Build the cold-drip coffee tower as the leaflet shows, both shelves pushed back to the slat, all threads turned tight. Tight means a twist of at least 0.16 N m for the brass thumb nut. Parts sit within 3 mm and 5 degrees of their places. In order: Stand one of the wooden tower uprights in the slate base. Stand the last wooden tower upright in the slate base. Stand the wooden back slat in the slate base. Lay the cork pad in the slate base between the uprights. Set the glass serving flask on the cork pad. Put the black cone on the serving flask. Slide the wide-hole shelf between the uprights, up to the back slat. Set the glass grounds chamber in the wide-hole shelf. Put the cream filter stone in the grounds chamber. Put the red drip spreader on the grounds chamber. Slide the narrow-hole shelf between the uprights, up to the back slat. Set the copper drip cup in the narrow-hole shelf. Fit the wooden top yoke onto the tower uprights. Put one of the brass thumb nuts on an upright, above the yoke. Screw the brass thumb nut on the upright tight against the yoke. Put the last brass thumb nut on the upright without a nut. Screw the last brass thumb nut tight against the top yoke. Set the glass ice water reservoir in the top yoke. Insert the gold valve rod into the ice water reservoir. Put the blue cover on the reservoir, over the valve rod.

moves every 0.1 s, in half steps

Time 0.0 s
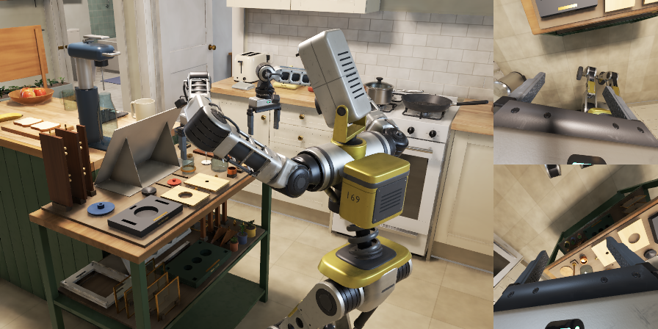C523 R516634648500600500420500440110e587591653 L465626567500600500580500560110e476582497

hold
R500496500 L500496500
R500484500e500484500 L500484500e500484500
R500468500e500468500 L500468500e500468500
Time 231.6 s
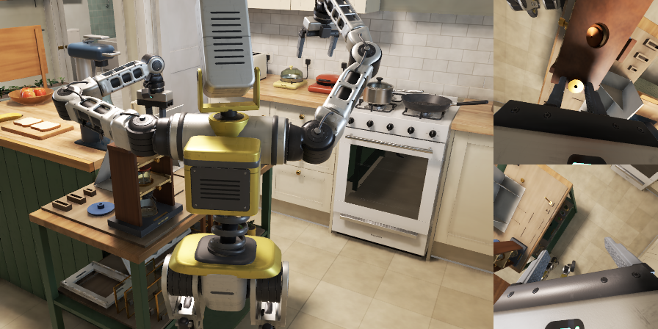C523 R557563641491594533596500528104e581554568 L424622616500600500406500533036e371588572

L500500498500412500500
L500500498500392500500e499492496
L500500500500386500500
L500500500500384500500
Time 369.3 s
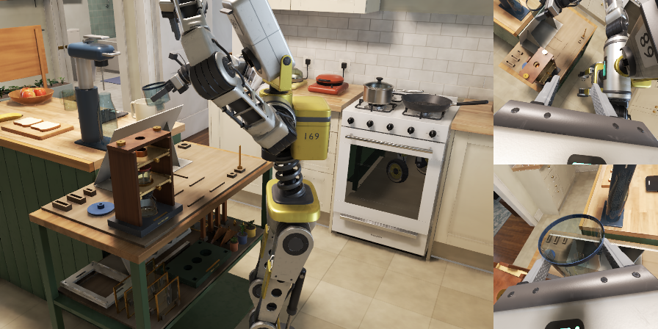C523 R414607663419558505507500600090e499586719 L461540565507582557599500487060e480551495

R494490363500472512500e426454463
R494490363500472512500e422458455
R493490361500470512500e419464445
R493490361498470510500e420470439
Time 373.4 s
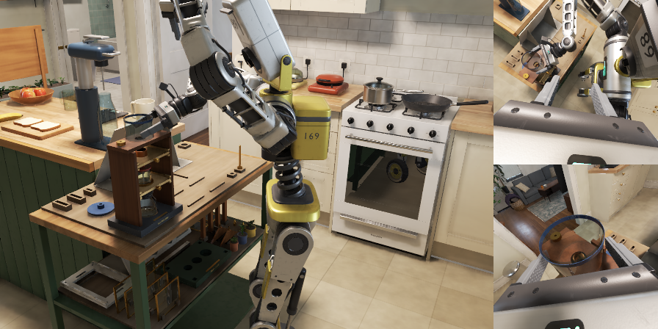C523 R412617597416541464460500592106e459581688 L461540565507582557599500487060e480551495

R500492500
R500478500
R500458500e510472502
R500442500e515464504
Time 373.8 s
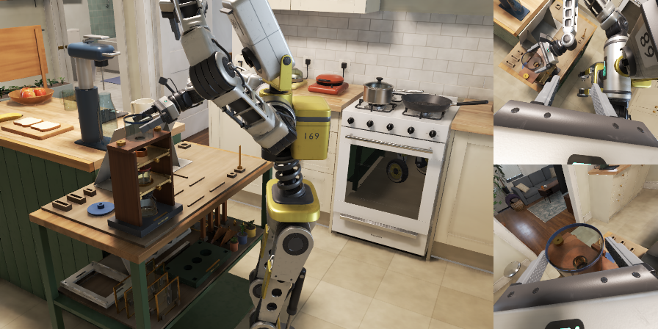C523 R411611597416541464460500592106e460578688 L461540565507582557599500487060e480551495

R500428500e519460505
R502426502502500500500e523454503
R512434502505506491500
R527450506507514481500
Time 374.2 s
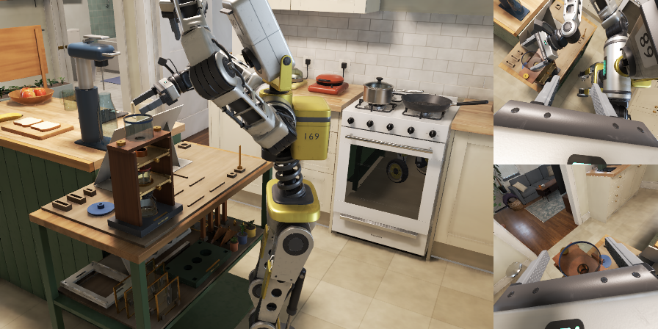C523 R412598598417544466462500592106e465568688 L461540566507582557599500487060e480551495

R550476511511526464500
R572500520514536447500
R584520534513538439500e508456462
R584536550511538442493e510476488
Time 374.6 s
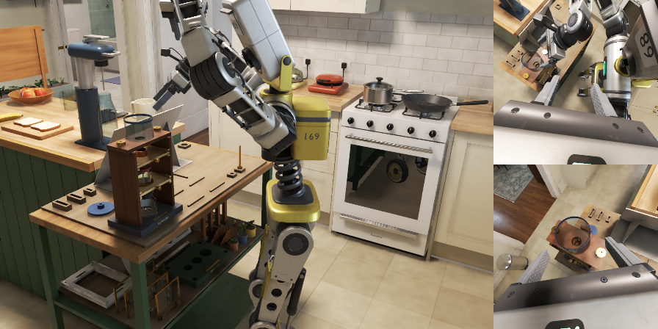C523 R428597603435575491487501599106e467557681 L461540565507582557599500487060e480551495

R574554576507532450500e514504526
R561566596502526459486e519530562
R553574609501522464500e529546583
R551576614499522466492
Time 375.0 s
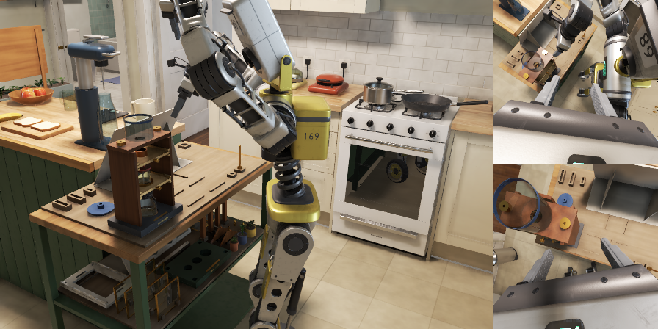C523 R441611623458591502505500600082e471562691 L461540566507582557599500487060e480551495

R551576612497520468500
R551574612497520468492
R551574612497520468500
R551572612495520468492
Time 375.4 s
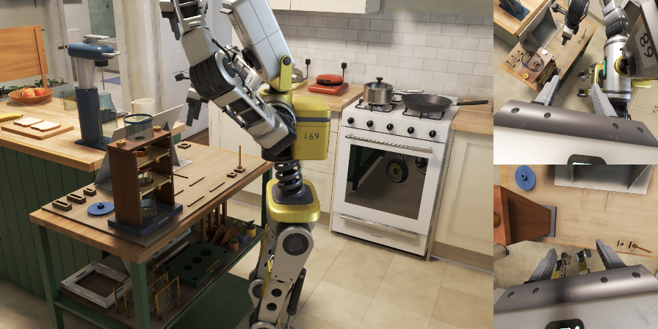C523 R450624644478597504518500598074e484577711 L461540565507582557599500487060e480551495

R551572610493520469500
R551570610493520469492
R551570608491518469500
R551568608492518471492
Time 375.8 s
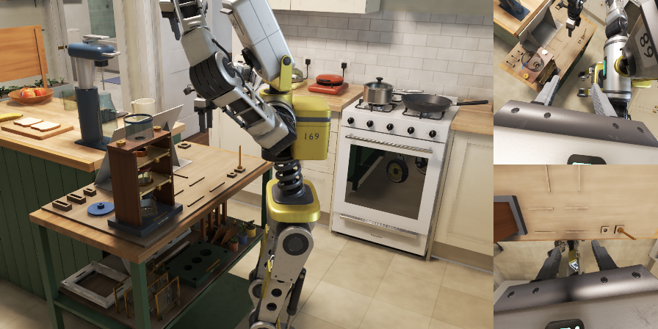C523 R463641670503600498533501594050e507594722 L461540565507582557599500487060e480551495

R550566606492520473500
R554562605490518473492
R564552600491516479500e600538491
R577540594494514485492e603540483
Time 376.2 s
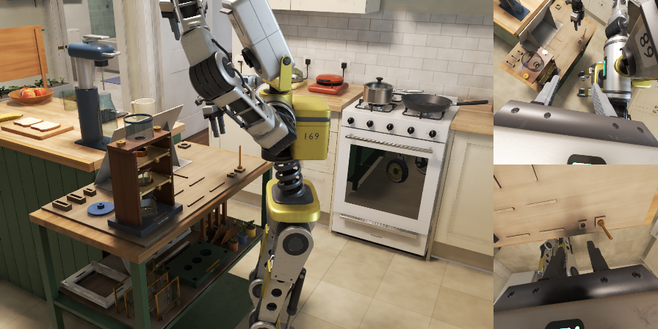C523 R475653691520597489545501589034e530603723 L461540565507582557599500487060e480551495

R585526580497510490500e601526475
R583520570499508496500e597496469
R562526551e573476475
R539534531502502500500e544472485
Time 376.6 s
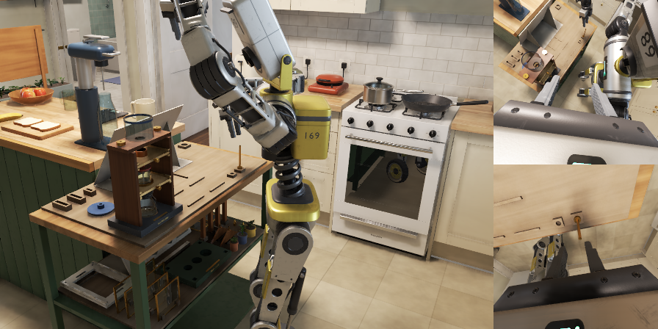C523 R491659704522597486550501587035e550604717 L461540565507582557599500487060e480551495

R519530515
R505520505
R500510500502500500500
hold
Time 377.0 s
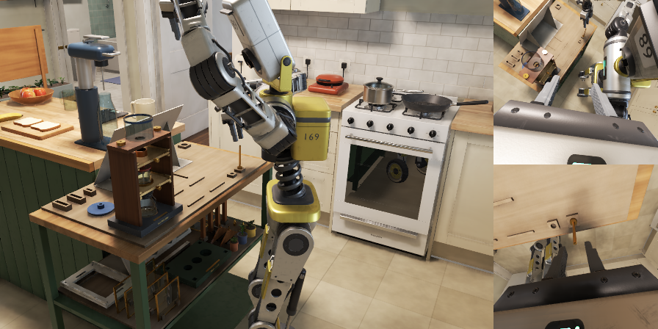C523 R492663706522597487550500587035e552602716 L461540565507582557599500487060e480551496

R498502500
hold
hold
hold
R502506498
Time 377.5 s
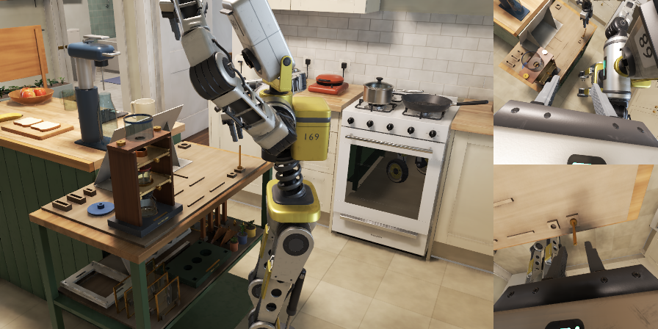C523 R492663706522597487550500587035e551602716 L461540565507582557599500487060e480551496

R502514498
R503528495500502500500
R505540493
R509542493
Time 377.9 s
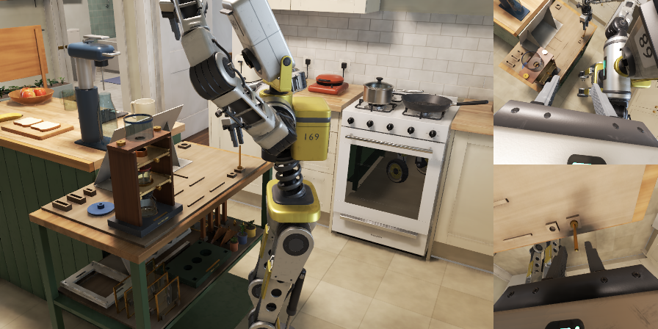C523 R493670704522597487551500586035e551601717 L461540565507582557599500487060e480551496

R509538495
R506526497e500508498
R504514499e502504500
R500506500
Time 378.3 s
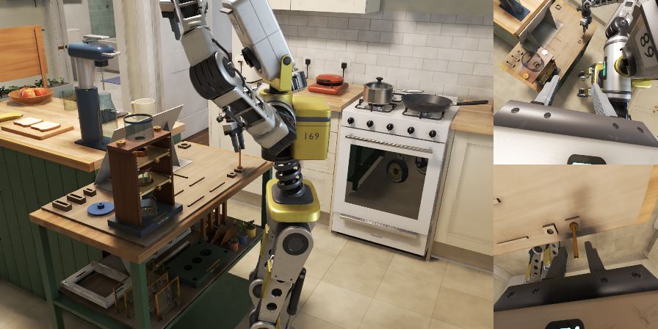C523 R494675704522597487551500586035e551601717 L461540565507582557599500487060e480551495

hold
hold
hold
R502500500500500500466
hold
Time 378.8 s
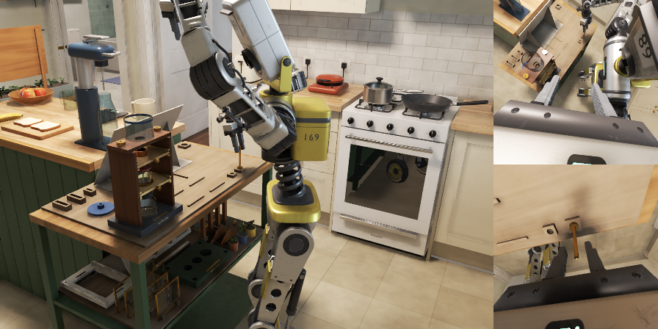C523 R494675704522597487551500586035e551601717 L461540565507582557599500487060e480551496

R500500500
hold
hold
hold
R500494500
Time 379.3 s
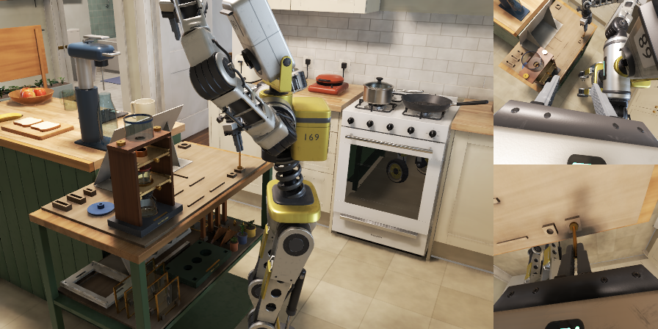C523 R494675704522597487551500586007e551601717 L461540565507582557599500487060e480551496

R500484500
R497468496
R493454491500504500500
R480438477500510500500e494506503
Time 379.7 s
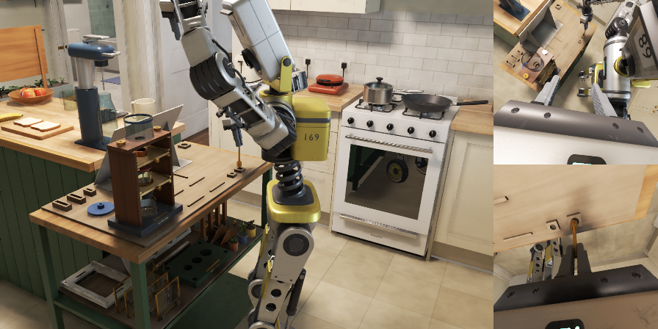C523 R493667703522597487552500585007e552601716 L461540565507582557599500487060e480551496

R467430458500516500500e475508510
R451424441500522500500e450506520
R441422428500526498500e427498527
R435420421498528498500e413496527
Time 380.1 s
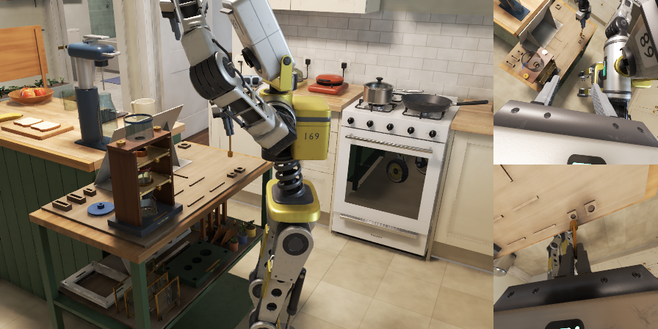C523 R482651689520597484566499575007e543602720 L461540565507582557599500487060e480551495

R433420419498530500500
R433420419500532500500
R433420419500532500500
R433420419498532500500
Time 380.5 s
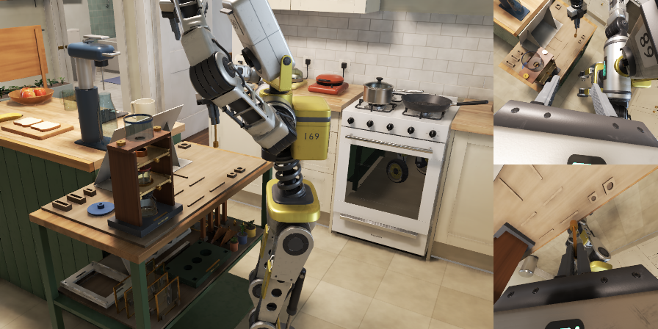C523 R468633672515597480581499559007e520598723 L461540565507582557599500487060e480551495

R433418419498532500500
R433418421498532500500
R433420421500532500500e396450469
R433420421500532500500
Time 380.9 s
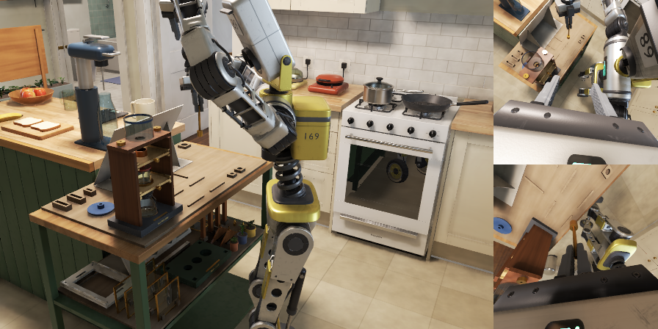C523 R454616655510597477592499539007e497590719 L461540565507582557599500487060e480551495

R433420419498530500500
R433420419498530502500
R433420421500532502500
R433418421500532500500
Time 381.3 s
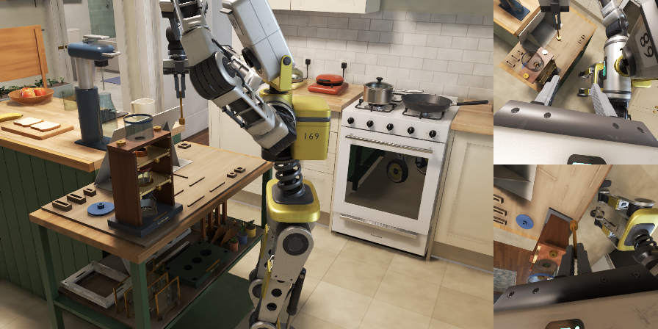C523 R440599638505597475599499517007e478577707 L461540565507582557599500487060e480551495

R433418421498530500500
R433420421498530502500e455430416
R433422421500530502500e470422407
R435430417500522502500e470432397
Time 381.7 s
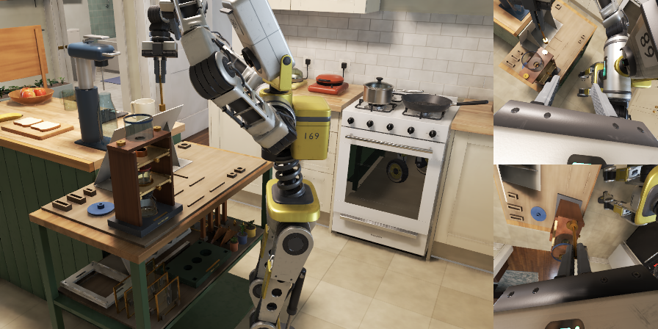C523 R428584623500597474600499497007e468563688 L461540566507582557599500487060e480551495

R438442410500514502500
R444462407498502502500
R450486410498492502500
R461516429500488500500
